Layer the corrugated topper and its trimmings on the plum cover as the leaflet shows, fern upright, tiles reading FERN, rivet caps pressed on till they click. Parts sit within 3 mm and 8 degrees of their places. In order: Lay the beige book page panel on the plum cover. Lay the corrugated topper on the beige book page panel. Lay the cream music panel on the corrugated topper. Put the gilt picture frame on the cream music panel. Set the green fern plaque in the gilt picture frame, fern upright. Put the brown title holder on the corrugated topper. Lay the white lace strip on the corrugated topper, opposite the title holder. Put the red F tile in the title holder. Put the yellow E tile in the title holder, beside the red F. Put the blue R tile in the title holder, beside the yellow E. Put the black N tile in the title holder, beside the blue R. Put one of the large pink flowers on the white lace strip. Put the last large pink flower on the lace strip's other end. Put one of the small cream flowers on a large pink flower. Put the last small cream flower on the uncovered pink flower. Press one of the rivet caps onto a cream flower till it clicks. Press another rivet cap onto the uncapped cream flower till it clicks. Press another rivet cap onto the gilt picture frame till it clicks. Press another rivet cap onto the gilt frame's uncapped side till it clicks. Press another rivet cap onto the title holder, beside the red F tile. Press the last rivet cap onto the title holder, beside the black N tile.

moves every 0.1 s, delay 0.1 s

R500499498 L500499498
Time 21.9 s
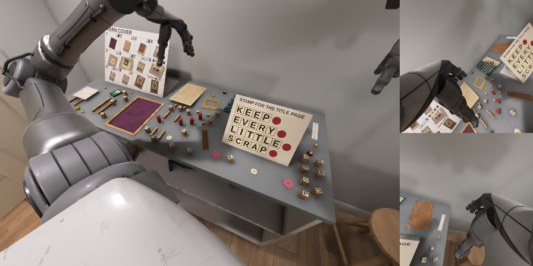C548 R613551346500600500571500570103t509490633i525612635m507613635r489613631e625519247 L479554385500600500429500430103t509510633i525388635m507387635r489387631e392554343 E546548

B500500502
B499501509
B498503519
B497505528
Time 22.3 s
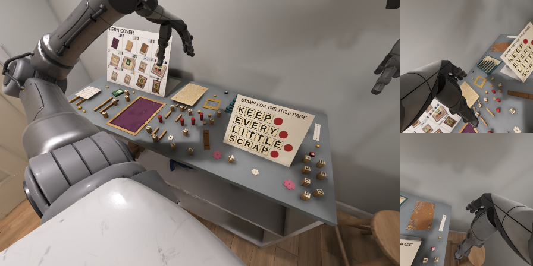C548 R613551346499600500571501570103t509490633i525612635m507613635r489613631e624519248 L479554385500600500429499430103t509510633i525388635m507387635r489387631e391554343 E546548

B497506537
B496507546
B495508554
L500498498 B494510560
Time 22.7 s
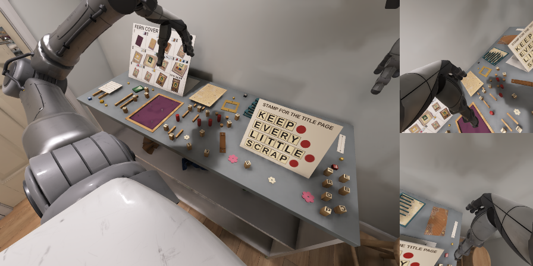C548 R612551346500600500571501570103t509490633i525612635m507613635r489613631e625519245 L479555385500600500429500430103t509510633i525388635m507387635r489387631e394554344 E546548

B493511567
B493511573
B492511578
B492512581
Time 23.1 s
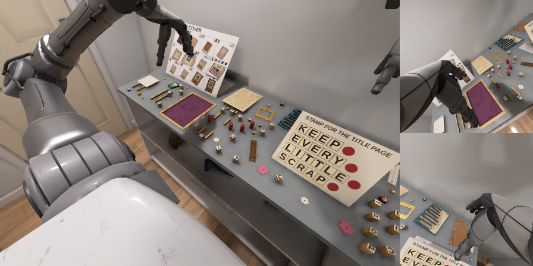C548 R612551346500600500571501570103t509490633i525612635m507613635r489613631e626519243 L479554385500600500429500430103t509510633i525388635m507387635r489387631e396554345 E546548

B492513584
B492513585
B491513585
B491513584
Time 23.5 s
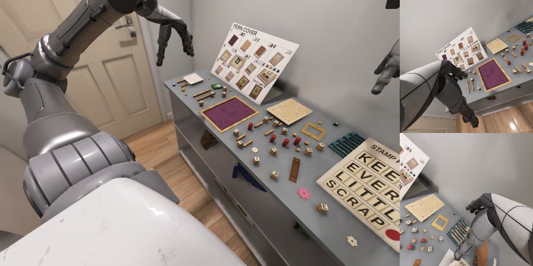C548 R613551345500600499571501570103t509490633i525612635m507613635r489613631e624519247 L479554385500600499429500430103t509510633i525388635m507387635r489387631e392554342 E546548

B492513582
B493512578
B493511575
B493510569
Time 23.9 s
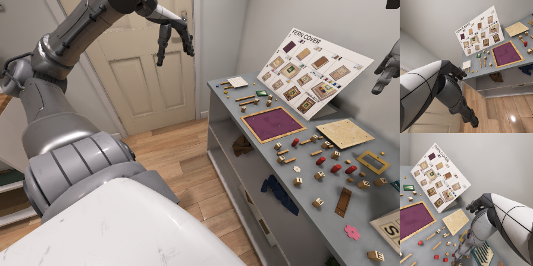C548 R613551345500600499571501570103t509490633i525612635m507613635r489613631e626519243 L479554385500600500429500430103t509510633i525388635m507387635r489387631e396554345 E546548

B494510563
B495509556
B495508549
B496506540
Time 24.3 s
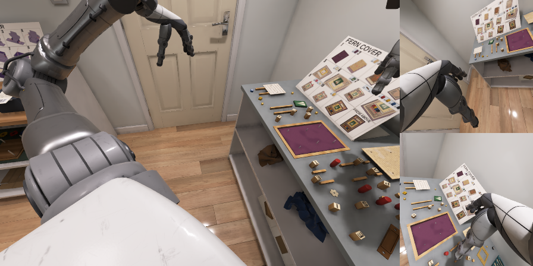C548 R613551345500600499571500570103t509490633i525612635m507613635r489613631e625519247 L479554385500600500429500430103t509510633i525388635m507387635r489387631e392554343 E546548

B497505532
B498504523
B499502512
hold
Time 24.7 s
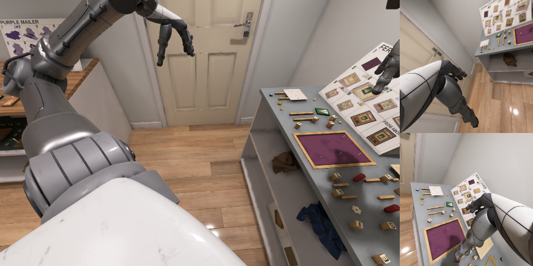C548 R613551345500600500571500570103t509490633i525612635m507613635r489613631e625519246 L479554385500600500429500430103t509510633i525388635m507387635r489387631e393554343 E546548

hold
hold
hold
hold
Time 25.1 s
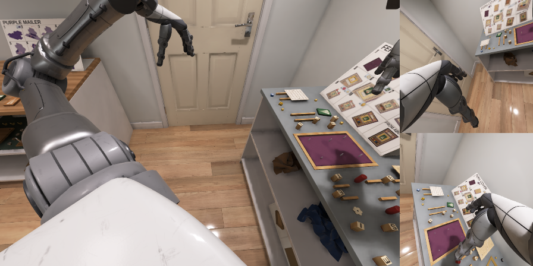C548 R613551345500600500571500570103t509490633i525612635m507613635r489613631e624519247 L479554385500600500429500430103t509510633i525388635m507387635r489387631e392554343 E546548

hold
hold
hold
E494499
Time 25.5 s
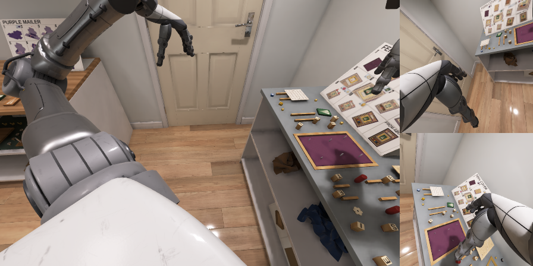C548 R613551346500600500571500570103t509490633i525612635m507613635r489613631e625519247 L479554385500600500429500430103t509510633i525388635m507387635r489387631e392554343 E546548

E474497
E442493
E408489
E380486
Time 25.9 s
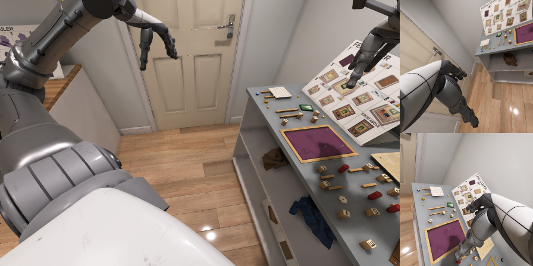C547 R597551359500600500562500579103t509490633i525612635m507613635r489613631e621519264 L459555380500600500439500421103t509510633i525388635m507387635r489387631e378554327 E539547

E363484
E360484
E371485
E396488
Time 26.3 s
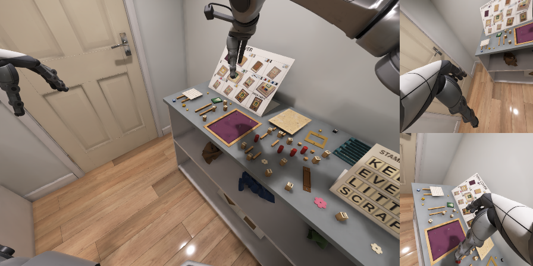C543 R514552390500600500510500599103t509490633i525612635m507613635r489613631e586521322 L386556335500600500490500401103t509510633i525388635m507387635r489387631e345555247 E506543

E432492
hold
hold
hold
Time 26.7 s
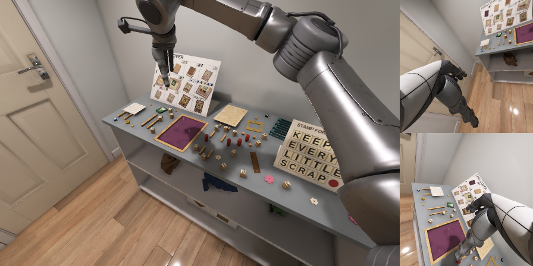C541 R467553387500600500481500598103t509490633i525612635m507613635r489613631e555521343 L360557297500600500519500402103t509510633i525388635m507387635r489387631e347556201 E489541

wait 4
Rt500498500i500503499m500501500
Rt499490496i500513494m500508496r500504498
Rt498480490i500524486m500516490r500509495
Rt497476485i500525481m500523483r500518488
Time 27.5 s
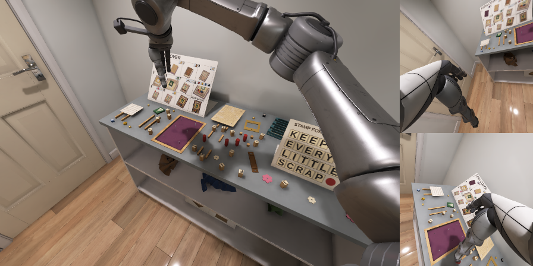C541 R465553387500600500480500598103t508487632i525616633m507615634r489614631e554521343 L360557296500600500520500402103t509510633i525388635m507387635r489387631e348556200 E489541

Rt498482487i500519483m500521482r500525481
Rt499490491i500510488r500517485
Ri500504494m500506494
Rr500504495
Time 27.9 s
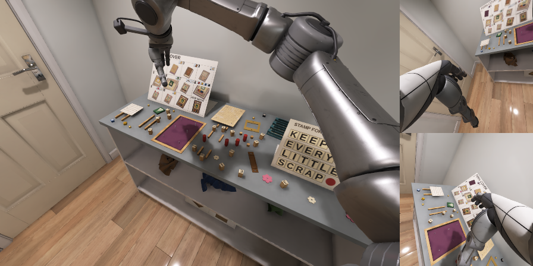C541 R465553387500600500480500598103t506462616i525641614m507640614r489639613e554521343 L360557296500600500520500402103t509510633i525388635m507387635r489387631e348556200 E489541

Rm500501499
R501499498
R500500496499500502500
R498501493497500505500e501502501
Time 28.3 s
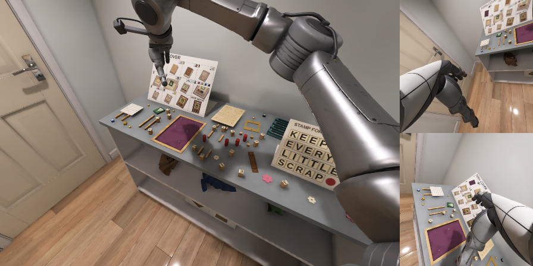C541 R465553387500600500480500598103t506461615i525643612m507643612r488643608e554521343 L360557296500600500520500402103t509510633i525388635m507387635r489387631e348556200 E489541

R496503490495501507500e505501500
R494504486493501510500e507501500
R493504481491501513500e511502500
R492504477488502516500e513505501
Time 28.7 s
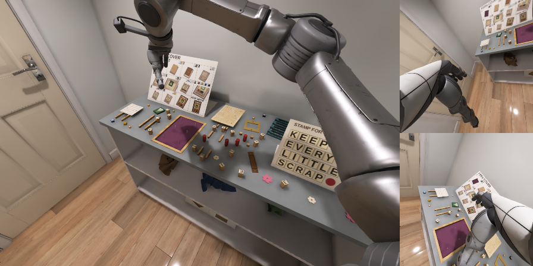C541 R463555383491599493481505598103t506461615i525643612m507643612r488643608e556522343 L360557296500600500520500402103t509510633i525388635m507387635r489387631e348556200 E489541

R491502472484504518500e514506501
R490500468481506520500e517505500
R490498464477507522500e520505499
R492494462473509523500e522507499
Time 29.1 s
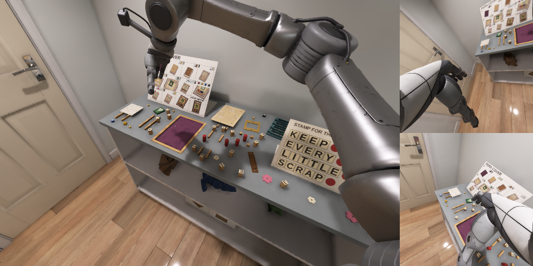C541 R457556371466591474483521596103t506461615i525643612m507643612r488643608e563523343 L360557296500600500520500402103t509510633i525388635m507387635r489387631e348556200 E489541

R494489462468512524500e524506498
R496483463463515524500e526507497
R498476466458518524500e527508496
R501469472455519524500e528509495
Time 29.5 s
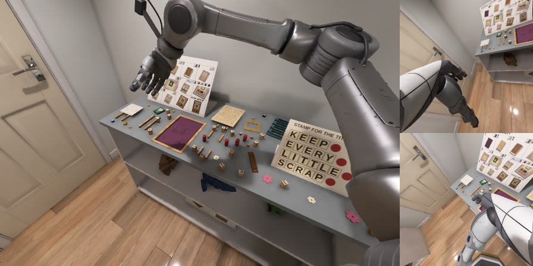C541 R452551354435557450486556582103t506461615i525643612m507643612r488643608e573524342 L360557296500600500520500402103t509510633i525388635m507387635r489387631e347556200 E489541

R504462482453521524500e530508493
R508456494451522524500e530508492
R513451507450522524500e530509491
R518449521452523525500e529511491
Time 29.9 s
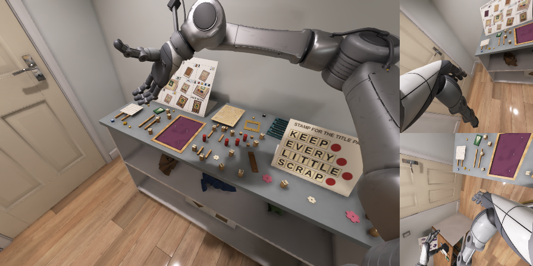C541 R452530347409490460478593528103t506461615i525643612m507643612r488643608e589526338 L359556296500600500520500402103t509510633i525388635m507387635r489387631e347556200 E489541

R525450534455524526500e529513490
R533455544458525526500e528513489
R543466553461527524500e530515487
R552481559462528520500e530513485
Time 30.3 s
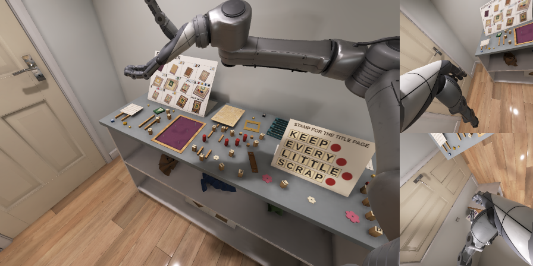C541 R461511362413452506451586486103t506461615i525643612m507643612r488643608e598529335 L359557296500600500520500402103t509510633i525388635m507387635r489387631e347556200 E489541

R560499561461529516500
R566516557459529512500e531509480
R570530549457528510500e533505476
R573541539455526508500e532500473
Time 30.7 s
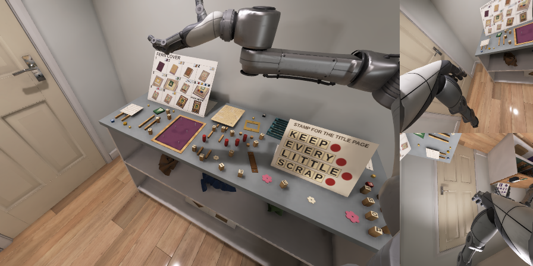C541 R489512392443460571422555469103t506461615i525643612m507643612r488643608e615532324 L359557296500600500520500402103t509510633i525388635m507387635r489387631e347556200 E489541

R573546527454525509500e530498472
R572551514453524509500e528494470
R569553502454524509500e525493470
R563553490455522508500e523492470
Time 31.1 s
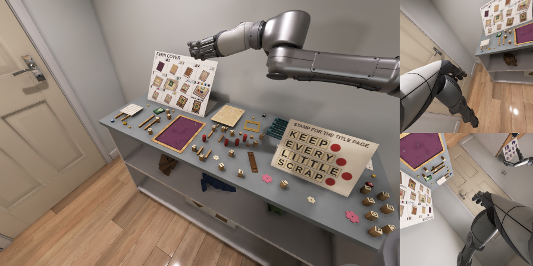C541 R515530403470505595408527470103t506461615i525643612m507643612r488643608e625531315 L359557296500600500520500402103t509510633i525388635m507387635r489387631e347556200 E489541

R557550479456521508500e520492471
R550547469459520507500
R544543462461519506500
R538537458463517506500
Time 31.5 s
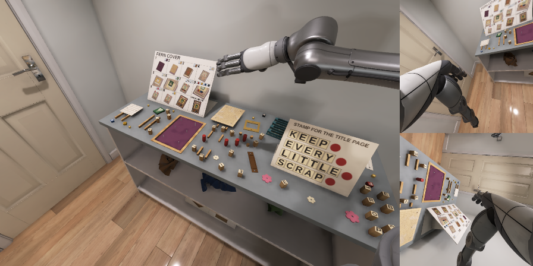C541 R542557394496564577400501493103t506461615i525643612m507643612r488643608e636527299 L359557296500600500520500402103t509510633i525388635m507387635r489387631e347556200 E489541

R532531455466515506500
R526526454469513505500
R521520455471512504500
R516515458474510503500
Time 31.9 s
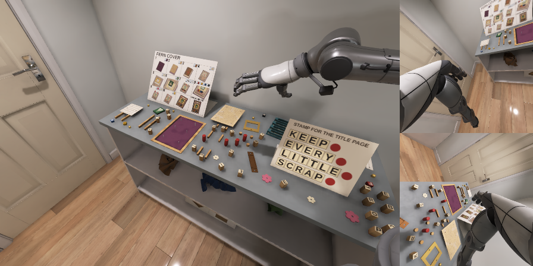C541 R554570377501589545401495513103t506461615i525643612m507643612r488643608e639524290 L359557296500600500520500402103t509510633i525388635m507387635r489387631e347556200 E489541

R513512462477508502500
R510509466481507502500
R508506471484506502500
R505503477487505502500
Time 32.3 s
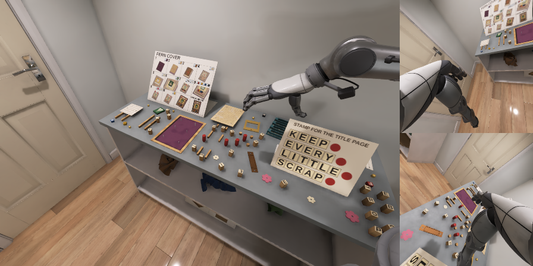C541 R560576359502599514404498526103t506461615i525643612m507643612r488643608e642521283 L359557296500600500520500402103t509510633i525388635m507387635r489387631e347556200 E489541

R503501484491503501500
R502500491495501501500
R501500496
R501500498499500500500
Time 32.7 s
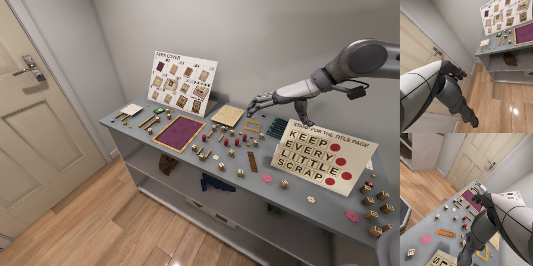C541 R561577352500600501405500531103t506461615i525643612m507643612r488643608e642520280 L359557296500600500520500402103t509510633i525388635m507387635r489387631e347556200 E489541

hold
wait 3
R501499499
R501498498
hold
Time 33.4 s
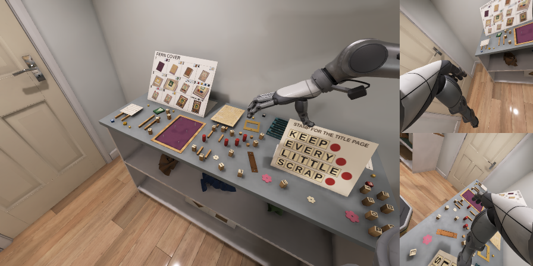C541 R561577352500600500405500531103t506461615i525643612m507643612r488643608e642520280 L359557296500600500520500402103t509510633i525388635m507387635r489387631e347556200 E489541

hold
hold
R498505511t500502501i500496504m500497503r500497504
R495510524501501500500t501506504i500492507m500493506r500494507
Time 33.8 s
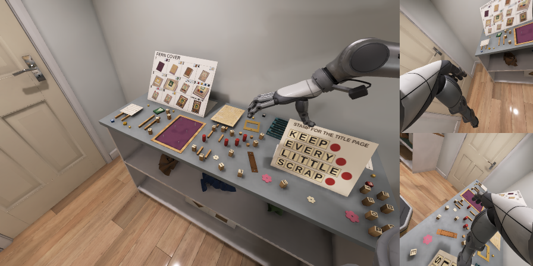C541 R561577352500600500405500531103t506461615i525642612m507643612r489643608e642520280 L359557296500600500520500402103t509510633i525388635m507387635r489387631e347556200 E489541

R491517538502502499500t501508507i500490509m500491509r500491509
R489521546504503499500t501510509i500489509m500490509r500490509
R487524552506505499500t501512508i500489509m500489509r500489509
R486525555509507498500t501511505i500489508m500489508r500489508
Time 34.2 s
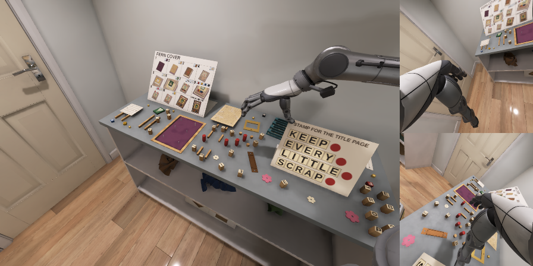C541 R557585369501600502406500534103t507471624i525630623m507631623r489632619e639526293 L359557296500600500520500402103t509510633i525388635m507387635r489387631e347556200 E489541

R485525556510508498500t501508504i500489508m500489508r500489507
R486525556511508497500t501505502i500493505m500489507r500489507
R486525557511509497500i500494503m500495503r500495503e476524536
R485525557511509497500t500503501i500495502m500496502r500496503e473523535
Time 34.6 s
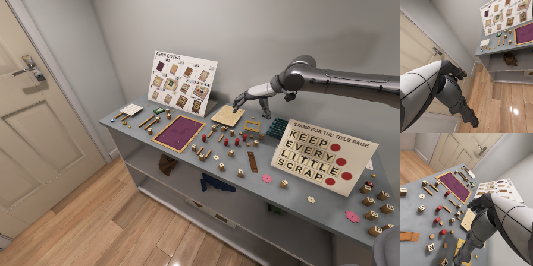C541 R550597396506599515411498546103t508482629i525618632m507617633r489617629e628539313 L359557296500600500520500402103t509510633i525388635m507387635r489387631e347556200 E489541

R485525557511508497500t500504503i500497501m500499500r500498501
R486526556511508496500t499507502i500493503m500495502
R486525556510508496500t500501500i500500501m500499500
R486525555509507496500t500504501i500499500
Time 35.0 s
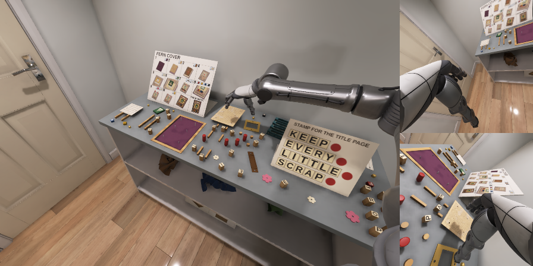C541 R545606417512596525416497555103t509488632i525612635m507614634r489615630e619547323 L359556296500600500520500402103t509510633i525388635m507387635r489387631e347556200 E489541

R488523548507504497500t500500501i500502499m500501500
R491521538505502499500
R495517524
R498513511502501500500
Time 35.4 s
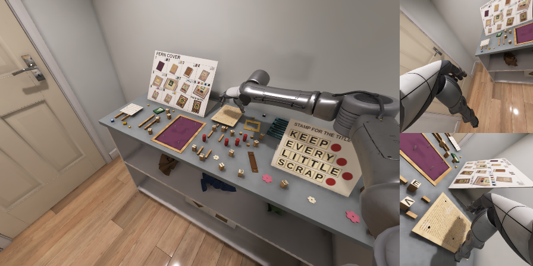C541 R540616436516594530419495559103t508488632i525610636m507615634r489615630e603557334 L359556295500600500520500402103t509510633i525388635m507387635r489387631e347556199 E489541

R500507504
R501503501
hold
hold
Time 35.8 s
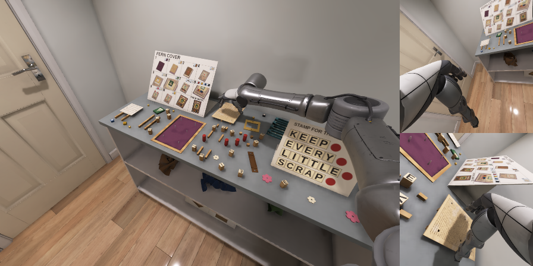C541 R540619438517594531420495559103t508488632i525610636m507614634r489615630e599560335 L359556295500600500520500402103t509510633i525388635m507387635r489387631e347556200 E489541

hold
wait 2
R502498509501500499500
R502498518501499499500e480498510
R502498519501499499500e478496512
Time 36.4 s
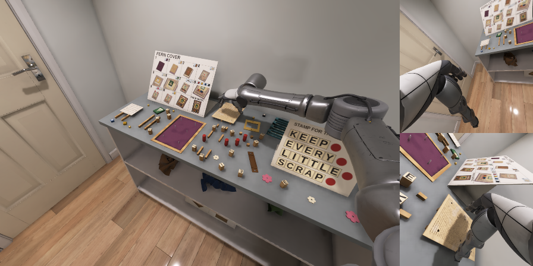C541 R540619441517593532419495559103t508488632i525610636m507614634r489615630e596559337 L359556296500600500520500402103t509510633i525388635m507387635r489387631e347556200 E489541

R502498515
R502498509
hold
R502499500
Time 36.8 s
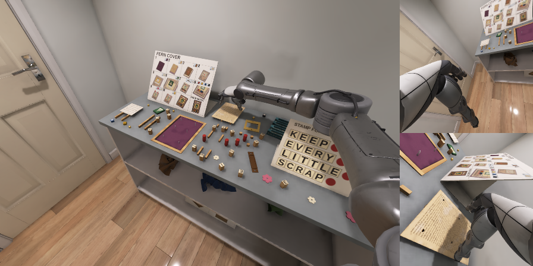C541 R541619446518593532419495559103t508488632i525610636m507614634r489615630e592559339 L359557295500600500520500402103t509510633i525388635m507387635r489387631e347556199 E489541

hold
hold
hold
hold
R500509499
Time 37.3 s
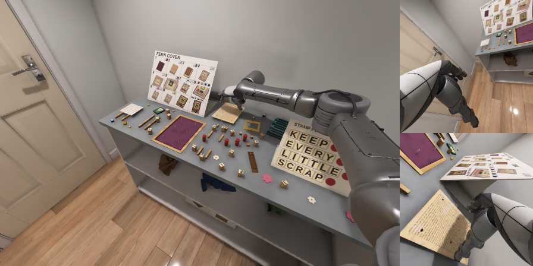C541 R541619447518593532419495559103t508488632i525610636m507614634r489615630e591559339 L359557295500600500520500402103t509510633i525388635m507387635r489387631e347556200 E489541

R500519499501500501500
R500520499
R501513500
R500507499
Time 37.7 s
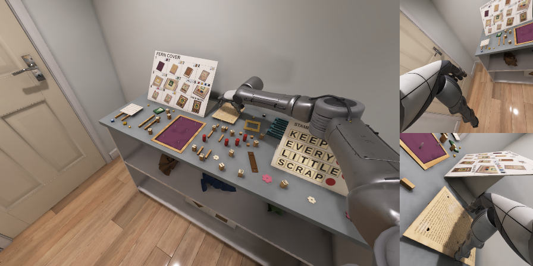C541 R540625447517593533419494559103t508488632i525610636m507614634r489615630e591562339 L359557295500600500520500402103t509510633i525388635m507387635r489387631e347556199 E489541

hold
R501501498
Ri501505498
Ri501506498
Ri501506497 L501499499
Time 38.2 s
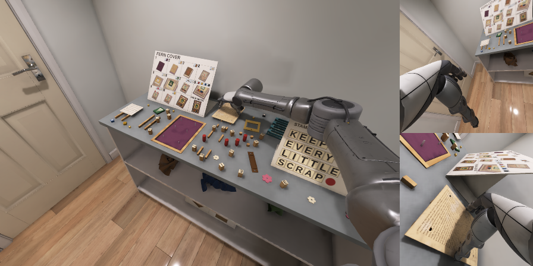C541 R540627447517593533419494559103t508488632i524610635m507614634r489615630e590564339 L359557295500600500520500402103t509510633i525388635m507387635r489387631e347556200 E489541

Rt500502501i500501500m500498501r500498501
Rt501506501i500494501m500495501r500495501
R501499499t501509502i500491501m500492501r500492501
Rt502512501i500490500m500490500r500490500
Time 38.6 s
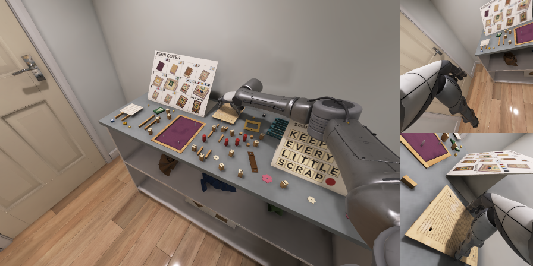C541 R540627447517593533419494559103t509489633i525612635m507612635r489613631e590564339 L359557295500600500520500402103t509510633i525388635m507387635r489387631e347556200 E489541

Rt500499499i500495500m500495500r500495500
Rt499490496i500500501m500495500r500495500
Rt499493498i500500501m500496500r500496500
Rt500500501
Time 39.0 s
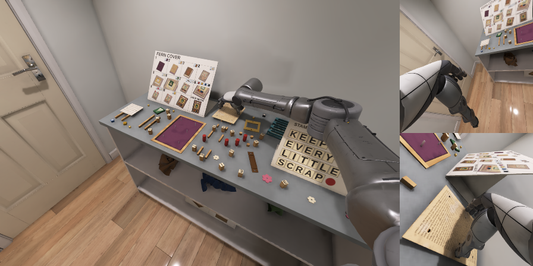C541 R540626447517593533419494559097t509491632i525605635m507603635r489604631e590564339 L359557295500600500520500402103t509510633i525388635m507387635r489387631e347556200 E489541

Rt501507503i500501500
Rt501510502
Rt502511501
Rt500501500i500498500m500499500r500498500
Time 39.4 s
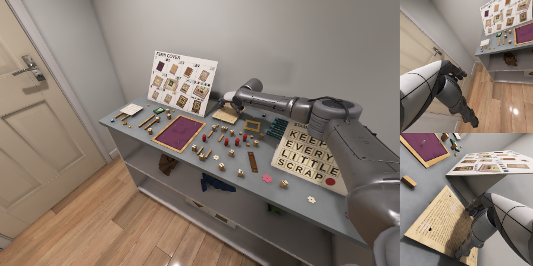C541 R540626447517593533419494559096t509492633i525608636m507600635r489601631e590564339 L359557295500600500520500402103t509510633i525388635m507387635r489387631e347556200 E489541

Rt499502501i500495501m500498500
Rt499502501
Rt499503501
Rt499503501
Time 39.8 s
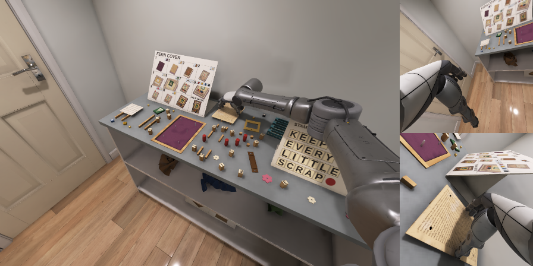C541 R540626447517593533419494559094t509492634i525608635m507598635r489599631e590564339 L359557295500600500520500402103t509510633i525388635m507387635r489387631e347556200 E489541

R501499499t499503501
R501498499t499503501
R501497499t499503501
R501496499t499502500
